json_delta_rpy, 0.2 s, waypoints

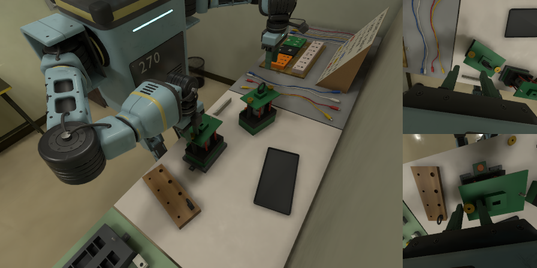R 291 -114 176, 0 1 -100, 0 100 1, 31. L 389 271 283, 1 0 -100, 1 -100 0, 48. Base. Camera 652 -450 731, -45 48 -75, 80 60 -10

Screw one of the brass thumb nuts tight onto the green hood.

{"right": {"position": {"x": 0.0, "y": 0.0, "z": 0.3}, "rotation": {"roll": -0.2, "pitch": -0.5, "yaw": 28.0}}, "left": {"position": {"x": -0.4, "y": -0.1, "z": 0.0}}}
